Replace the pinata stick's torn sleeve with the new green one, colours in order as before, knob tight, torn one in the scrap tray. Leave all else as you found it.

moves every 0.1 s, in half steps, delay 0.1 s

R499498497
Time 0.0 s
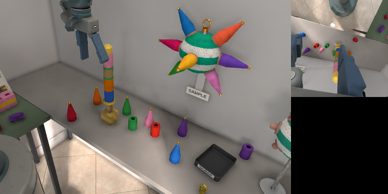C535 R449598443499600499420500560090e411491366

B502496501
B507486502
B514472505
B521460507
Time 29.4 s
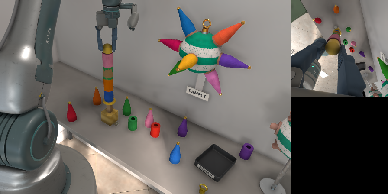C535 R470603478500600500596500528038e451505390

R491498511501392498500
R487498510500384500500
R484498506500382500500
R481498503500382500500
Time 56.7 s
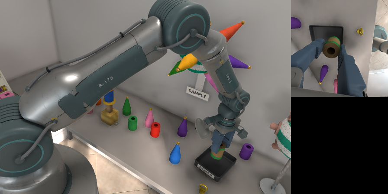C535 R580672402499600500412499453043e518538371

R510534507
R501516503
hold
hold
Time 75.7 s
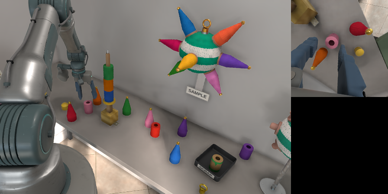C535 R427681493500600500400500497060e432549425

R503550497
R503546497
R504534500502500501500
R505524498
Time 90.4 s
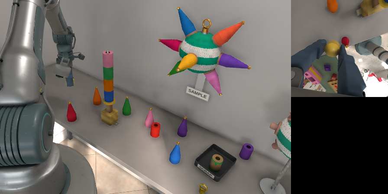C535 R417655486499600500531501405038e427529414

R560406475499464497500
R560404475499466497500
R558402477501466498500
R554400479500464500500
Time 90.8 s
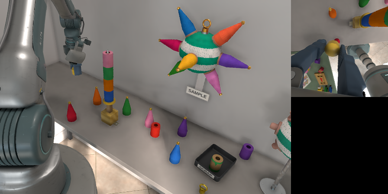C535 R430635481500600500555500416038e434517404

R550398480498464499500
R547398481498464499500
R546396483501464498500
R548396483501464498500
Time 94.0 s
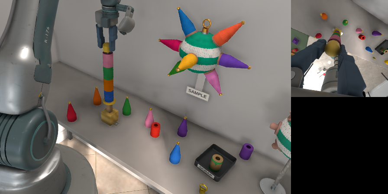C535 R469603475500600499590500456038e451503387

hold
R500502494502518501500
R498504490502542501500
R493502486502572501500
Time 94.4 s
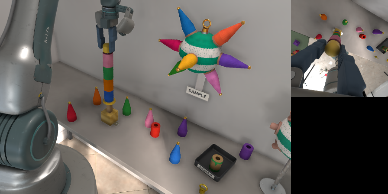C535 R469603475500600500585500448038e451503387

R488500486500594500500
R486498487499608502500
R482498490501616503500
R482498492502618501500
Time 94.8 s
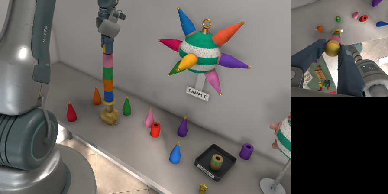C535 R467604473500600500533500406038e450502386

R480498496502618501500
R481498503503620503500
R484498506503620503500
R485496509503620503500
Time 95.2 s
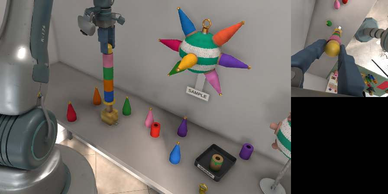C535 R463604473500600499450499413038e448502386

R486496512504620502500
R489496515504620502500
R495496517504618502500
R501496518506618502500
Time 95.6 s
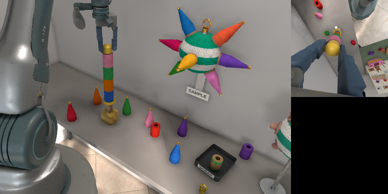C535 R460604476500600499402500481038e447503388

R504496517506620502500
R509496515504620502500
R512496514504620502500
R515496511504620502500
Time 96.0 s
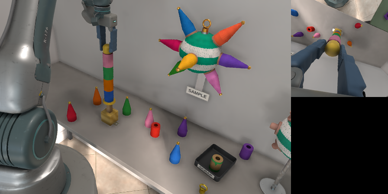C535 R461604480500600500421500562038e448505391

R517496507504618502500
R518496503504618502500
R519496501504620502500
R519496497504620502500
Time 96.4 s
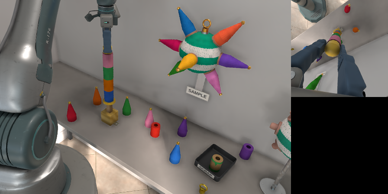C535 R465604482500600500495500600038e449507392

R518496493504620502500
R518496488506620502500
R515496485504618502500
R511496483504614502500
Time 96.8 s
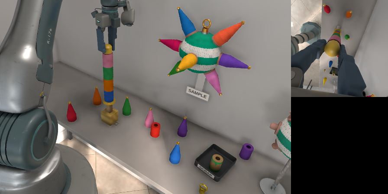C535 R468604480499600500573500569038e451507392

R508496482504606502500
R504496484504584502500
R503498488500560500511
R500498494498534499500
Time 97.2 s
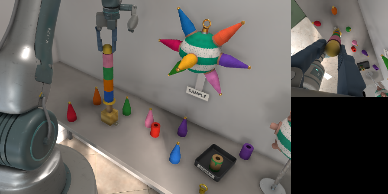C535 R470604477500600501600500508038e451505389

hold
hold
R502496496502496501500
R507496499502480501500
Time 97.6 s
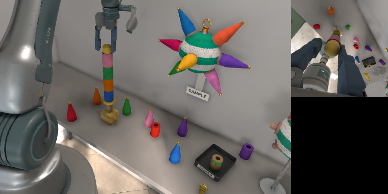C535 R470604477500600500600500498049e451505390

R507496503500460500500
R502498510500430500500
R496498516500406500500
R489498515501392498500
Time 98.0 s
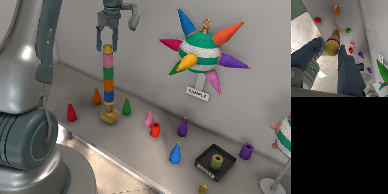C535 R470604479499600500594500534049e452506391

R486496513501384498500
R483496510501382498500
R480496507500382500500
R477496503500382500500
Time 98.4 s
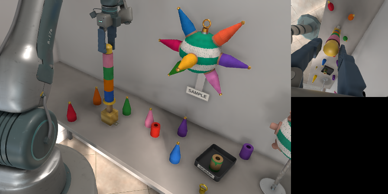C535 R467604482500600500539500592049e451507393

R477496499500382500500
R477496493501382498500
R479496487501382498500
R482496481500382500500
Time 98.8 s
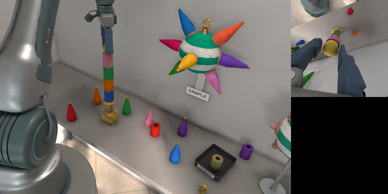C535 R462604482500600500456500590049e449507393

R485498479500382500500
R489498476500382500500
R493496475500382500500
R498496473498382499500
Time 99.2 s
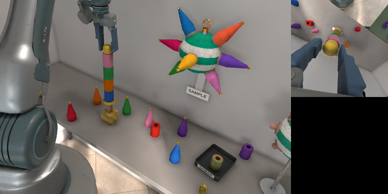C535 R459604479500600501404500527049e447505390

R503498473498382499500
R508496475500382500500
R513496475500382500500
R517496479501382498500
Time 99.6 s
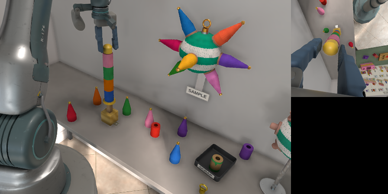C535 R460604474499600500416500445049e447502386

R520498483499382497500
R523496488499380497500
R523498492498380499500
R523496497500382500500
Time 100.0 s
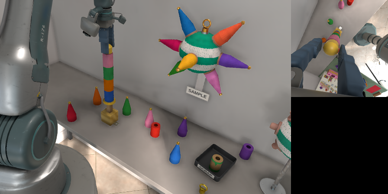C535 R464603471500600500487500401049e448501384

R523498501501384498500
R521496507501386498500
R518496510499394497500
R511496511501416498500
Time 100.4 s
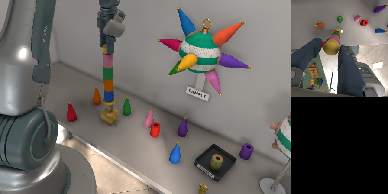C535 R469603473499600500564500423049e450502385

R502498510501442498481
R498498504500470500500
hold
hold
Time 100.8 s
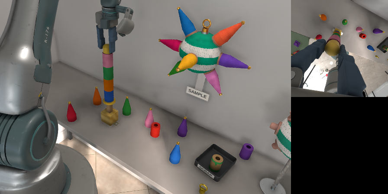C535 R469603475500600500587500451039e451503387

hold
hold
R498496495500520500500
R495496491500542500500
R492496488502570501500
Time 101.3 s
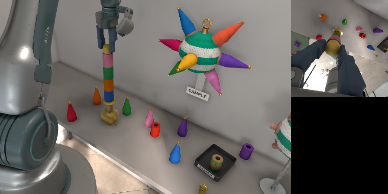C535 R469603475500600500584500446038e451503387

R488496486502592501500
R486496487502608501500
R482496490502616501500
R481496494502618501500
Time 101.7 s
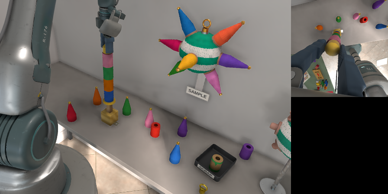C535 R467603473500600500538500408038e450502386

R481496499502618501500
R483496504501618503500
R484496506504618502500
R485496509504618502500
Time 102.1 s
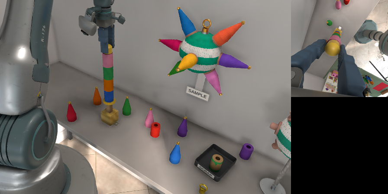C535 R463603473500600499456499410038e448502386

R488496512504618502500
R493496517504618502500
R497496518504618502500
R502496516502618501500
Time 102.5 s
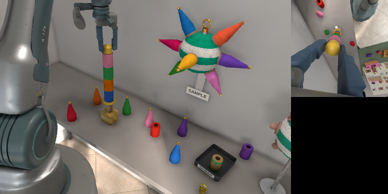C535 R460604476500600499403500474038e447503388

R505496515502618501500
R509496515502620501500
R512496512503620499500
R514496508503618499500
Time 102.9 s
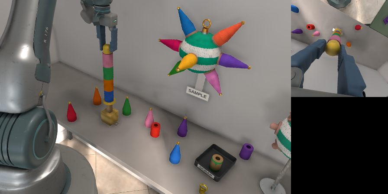C535 R461604480500600499417500556038e448506391

R517496505503618499500
R519496501502618501500
R520496500502618501500
R519496495502618501500
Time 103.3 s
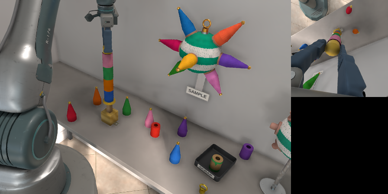C535 R464604482499600499487501599038e449507393

R519496491502618501500
R516496487502618501500
R513496484502618501500
R510496482502614501500
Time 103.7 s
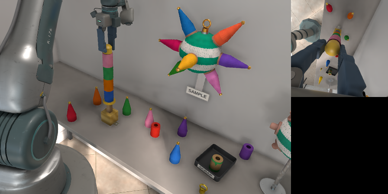C535 R468604481499600500566501575038e451507392

R508496482502606501500
R504496484500584500500
R503496488500558500511
R501496492500530500500
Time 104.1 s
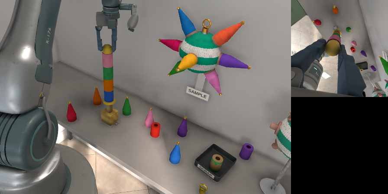C535 R470604478500600500599500511038e451505390

hold
hold
R502498496500496500500
R504498500500482500500
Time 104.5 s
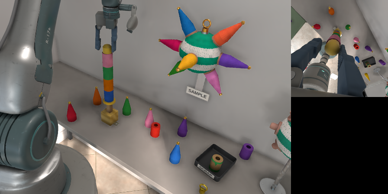C535 R470603477500600500600500498050e451505389

R507498503500462500500
R504498510501434498500
R498498514501412498500
R489498515500398500500
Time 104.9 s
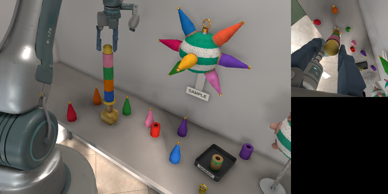C535 R471604479500600500597500524050e452506390

R486496513500392500500
R485496511500388500500
R482496507501388498500
R479498504501388498500
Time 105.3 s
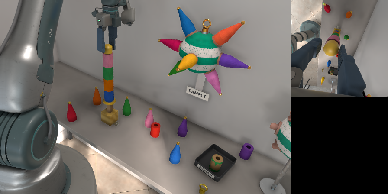C535 R468604482500600500554500584050e451507393

R477498499500388500500
R479496493500388500500
R481496490500390500500
R482496486500390500500
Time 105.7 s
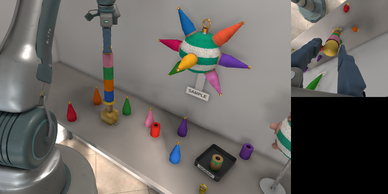C535 R464604483500600500476500597050e449507393

R483498484500388500500
R485498479500388500500
R490498476500388500500
R496496474500388500500
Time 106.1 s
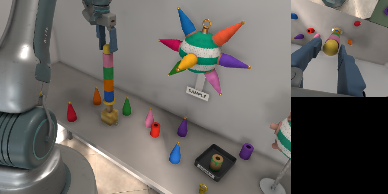C535 R460604480500600500414500550050e447505391

R499496476500388500500
R502498475498390499500
R508498475499390497500
R512498477501388498500
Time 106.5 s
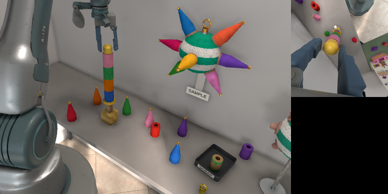C535 R459604476500600500404500473050e447503387

R516496478500388500500
R519496482498388499500
R521498487498388499500
R523498492499388497500
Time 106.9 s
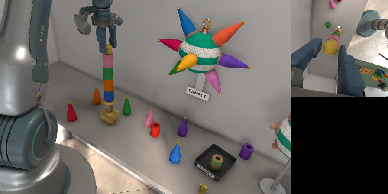C535 R462604472500600500453500412050e448501385

R524498495501390498500
R522496500500390500500
R520496504498390499500
R518498508499392497500
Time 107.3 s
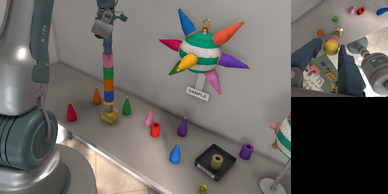C535 R467604471499600500530501405050e450501385

R515498511501400498500
R509498510501422498500
R501496509500446500481
R497496503500470500500
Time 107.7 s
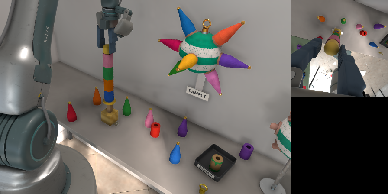C535 R470604474500600500584500446050e451503387

R498496499
hold
hold
hold
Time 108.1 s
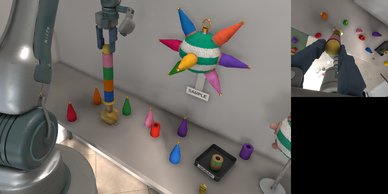C535 R469604475500600500591500458039e451504388

hold
R502498496502500501490
hold
hold
hold
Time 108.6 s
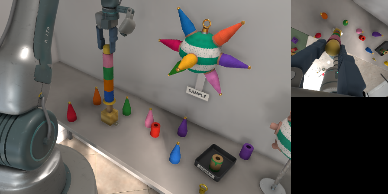C535 R469604475500600500591500457038e451504388

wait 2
R498496495500518500500
R497498492502540501500
R494498489502568501500
R490498487502588501500
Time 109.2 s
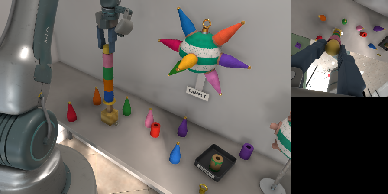C535 R469604474500600500581500441038e451503387

R486498487502602501500
R485498489502608501500
R483498493502610501500
R482498497502612501500
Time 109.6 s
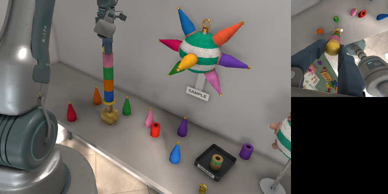C535 R466604472500600499520499402038e449502386

R482498501502612501500
R483498504502612501500
R487498505504612502500
R488498508504612502500
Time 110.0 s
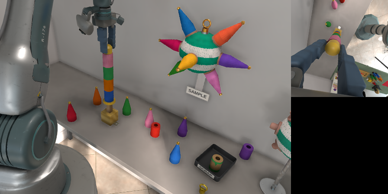C535 R462604473500600499444499417038e448502386

R491498511504612502500
R494498515502612501500
R497498516502612501500
R500498515503610499500
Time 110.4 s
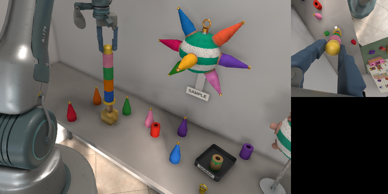C535 R460604476500600499401499484038e447503388

R503498514503610499500
R507498514503612499500
R512496512502612501500
R514496508502612501500
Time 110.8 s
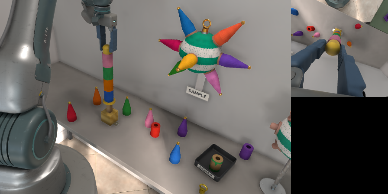C535 R461604480500600499420500559038e448506391

R515498506503612499500
R516498504503612499500
R519498501503612499500
R520498498502612501500
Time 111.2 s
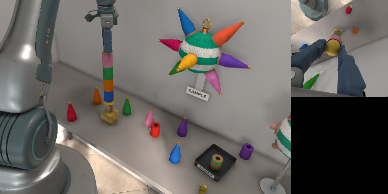C535 R464604482500600499487501599038e449507393

R518498493502610501500
R517498490503610499500
R514498487503612499500
R513498484500612500500
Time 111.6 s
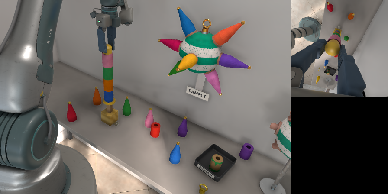C535 R468604481499600500562501579038e451507392

R510498482502608501500
R507498483500600500500
R504498484500580500500
R503498488500556500512
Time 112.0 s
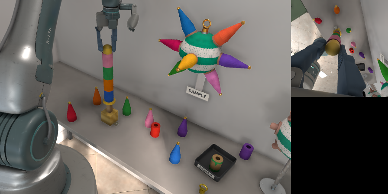C535 R470604478499600500599501517038e451505390

R501498492500530500500
hold
hold
R501496498501496498500
